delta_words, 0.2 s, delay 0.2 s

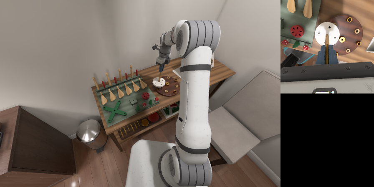R 157 556 651, 0 100 -1, 65 1 76, 7. Camera 776, 0 79 61, 100 0 0

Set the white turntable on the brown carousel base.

R right 77 down 6 away 24 tipaway 1 ccw 1 close 7
